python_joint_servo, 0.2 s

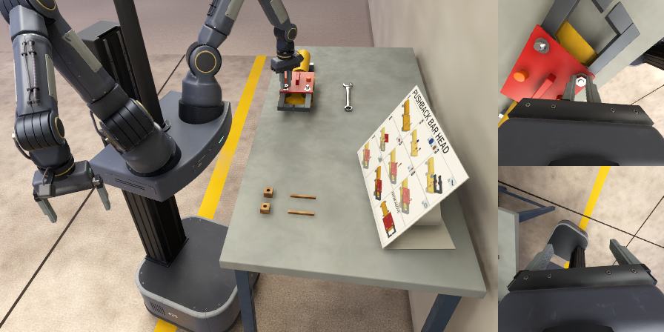R joints 26 -27 -35 126 -29 61 0, 98 -450 1075, 0 0 -100, -76 -65 0, 110. L joints 38 22 -27 113 1 29 -99, 233 515 912, 0 0 -100, -61 -80 0, 18. Torso joints 591. Base. Camera 750 -823 1712, -36 67 -65, 90 42 -7
right.servo_j([0.453, -0.473, -0.618, 2.199, -0.502, 1.068, -0.005])
right.gripper.move(0.110)
left.servo_j([0.662, 0.391, -0.463, 1.977, 0.013, 0.504, -1.728])
left.gripper.move(0.018)
torso.move(0.591)
base.move(0.000, 0.000, 0.000)

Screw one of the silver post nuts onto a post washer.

left.servo_j([0.764, 0.373, -0.338, 1.977, -0.098, 0.508, -2.095])
left.gripper.move(0.000)
